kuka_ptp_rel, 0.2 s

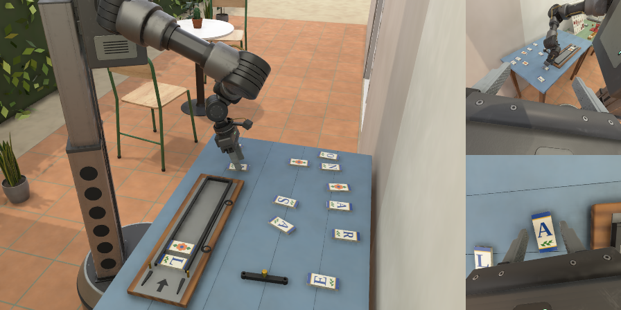R joints 68 34 -119 117 -65 -55 13, 397 -274 29, 33 -14 -93, -36 -93 1, 56. L joints 18 64 27 140 -64 41 -98, 340 258 495, 16 -93 -33, -98 -11 -17, 110. Torso joints 904. Camera 102 -1443 798, 19 83 -53, 97 -23 0

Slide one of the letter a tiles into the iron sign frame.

R: PTP_REL {A1 -0.92, A2 -0.04, A3 0.02, A4 -1.18, A5 1.64, A6 -0.34, A7 -1.83}
R: GRIP(49.8)
L: PTP_REL {A1 -0.15, A2 -0.02, A3 0.13, A4 -0.11, A5 -0.09, A6 0.09, A7 -0.17}
